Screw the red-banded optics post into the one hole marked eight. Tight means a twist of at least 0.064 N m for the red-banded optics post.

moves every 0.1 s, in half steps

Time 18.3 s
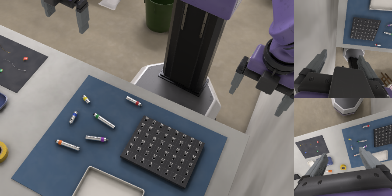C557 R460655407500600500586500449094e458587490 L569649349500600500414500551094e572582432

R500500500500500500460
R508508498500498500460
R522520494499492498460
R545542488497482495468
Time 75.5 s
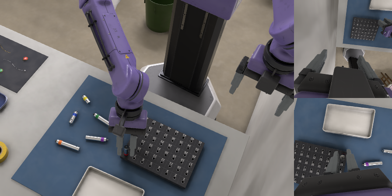C557 R500715345501591459400499497023e471641443 L569649349500600500414500551094e572582432

R505500502499386498500
R504498500499396498500
R505500502498414496500
R504500503499438498477
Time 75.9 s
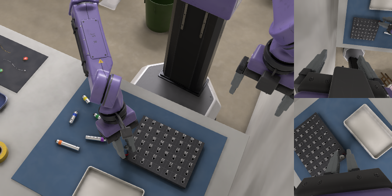C557 R500715345527591468424500435023e469649444 L569649349500600500414500551094e572582432

R504500503499466498500
hold
hold
hold
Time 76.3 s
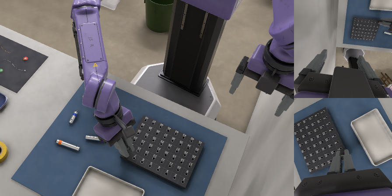C557 R501715346532591472434500425012e472650443 L569649349500600500414500551094e572582432

hold
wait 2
R499498498500530500500
R496498497500562500500
R496498497500590500500
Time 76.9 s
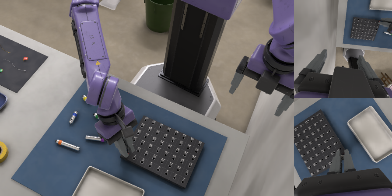C557 R501715346526591467422500437012e469648444 L569649349500600500414500551094e572582432

R495498498500602500500e499448498
R495500498500610500500
R494500501500610500500
R496500500499592498500
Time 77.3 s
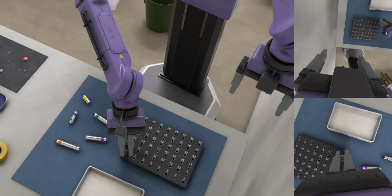C557 R500715345500591458400499500012e472640443 L570649349500600500414500551094e572582432

R496500502499566498511
R500500500502512499500
R503500501502462499500
R503500501500422500500
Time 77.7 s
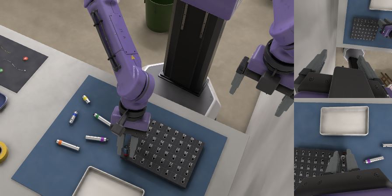C557 R500715345493591459401500515023e475639442 L570649349500600500414500551094e572582432

R504500503499402498500
R505500502499392498500
R504500500499392498500
R504500500499412498500
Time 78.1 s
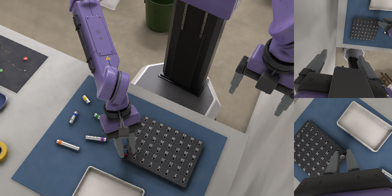C557 R500715345520591463412500452023e468646444 L569649349500600500414500551094e572582432

R504500503499436498477
R504500503500464500500
hold
hold
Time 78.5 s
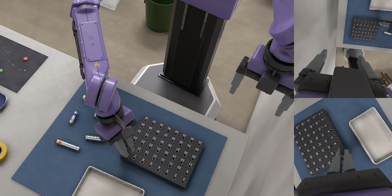C557 R501715346530591471430500428012e471650443 L570649349500600500414500551094e572582432

hold
hold
R497500499500530500500
R496500497500564500500
R495500498500592500500
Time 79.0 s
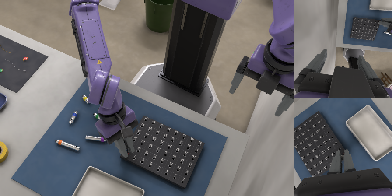C557 R501715346524591466419500442012e469647444 L569649349500600500414500551094e572582432

R495500498500604500500
R495500498500612500500
R495500498500614500500
R496500500500596500500e565476483
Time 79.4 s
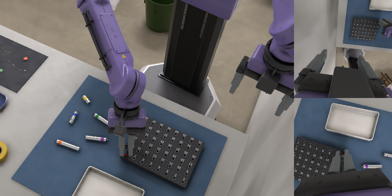C557 R500715345497591458400499507012e473640443 L570649349500600500414500551094e572582432

R496500502499566498511
R500500500499510498500
R503500501502456499500
R503500501502414499500
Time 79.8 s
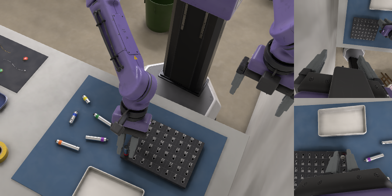C557 R500715345491591459402500521023e476638442 L570650349500600500414500551094e572582432

R505498502500392500500
R505500502499386498500
R504500500499388498500
R503500501499406498500
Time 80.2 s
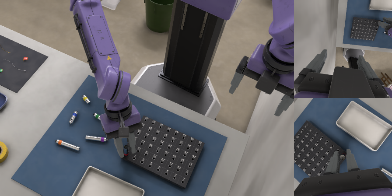C557 R500715345519591463412500453023e468645444 L569649349500600500414500551094e572582432

R504500503499428498477
R504500503499456498500
hold
hold
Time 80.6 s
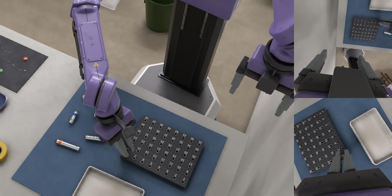C557 R501715346531591472432500426012e472650443 L570649349500600500414500551094e572582432

hold
hold
hold
R499500498500530500500
R496500497500562500500
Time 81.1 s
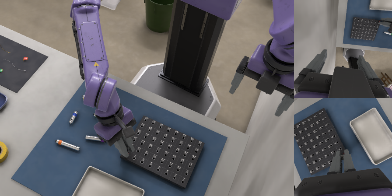C557 R501715346530591470429500430012e471649443 L570649349500600500414500551094e572582432

R496500497500590500500
R495500498500602500500
R495500498500610500500
R496500500500610500500
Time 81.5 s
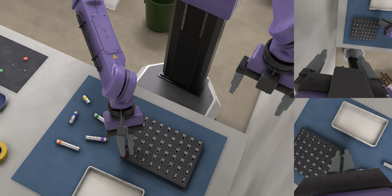C557 R500715345506591458401499484012e470641444 L569649349500600500414500551094e572582432

R496500500500592500500
R496500502499564498511e546486485
R500500500499512498500
R502500499502460499500
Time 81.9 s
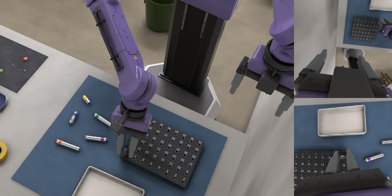C557 R500715345489590459403500526023e477638442 L570649349500600500414500551094e572582432

R503500501502420499500
R503498501500400500500
R505500502499390498500
R505500502499390498500
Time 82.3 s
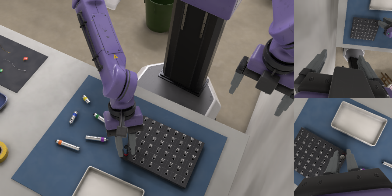C557 R500715345513591460405499468023e469643444 L569649349500600500414500551094e572582432

R504500503499410498500
R503500501499434498477
R503500501499464498500
hold
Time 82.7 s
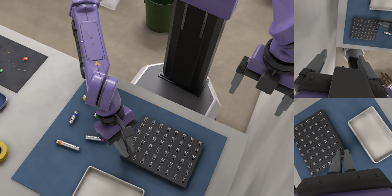C557 R501715346530591471429500429012e471649443 L570649349500600500414500551094e572582432

R500500500500496500500
hold
hold
hold
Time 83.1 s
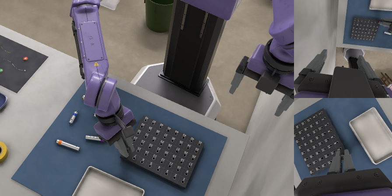C557 R501715346531591471431500428012e471649443 L569649349500600500414500551094e572582432

R499500498500532500500
R496500497500568500500
R496500495500596500500
R495500498500606500500
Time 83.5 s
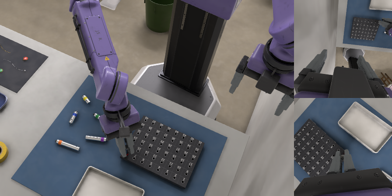C557 R500715345515591461407500464012e468645444 L569649349500600500414500551094e572582432

R495500498500612500500
R494500501500616500500
R494500501500600500500
R496500502499574498511
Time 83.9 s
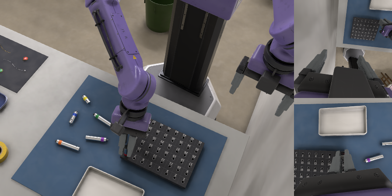C557 R499715345487591460405499530012e477638442 L570649349500600500414500551094e572582432

R500500500501516497500e516494497
R502500499502458499500
R504500500500412500500
R505500502500392500500
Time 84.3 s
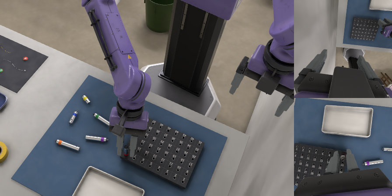C557 R500715345499591458400500502023e475638442 L569649349500600500414500551094e572582432

R505498502499386498500
R505500502499388498500
R504500503499396498500
R504500503499416498500
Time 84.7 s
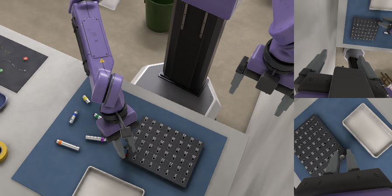C557 R500715346526591467422500438023e469646444 L569649349500600500414500551094e572582432

R504500503499440498477
R503500501499466498500
hold
hold
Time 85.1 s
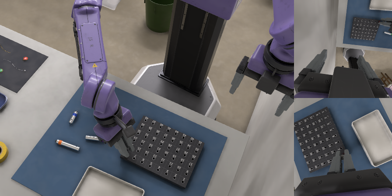C557 R501715346533591473437500423012e473650443 L570649349500600500414500551094e572582432

hold
hold
R499500498500532500500
R496500497500566500500
R496500495500594500500
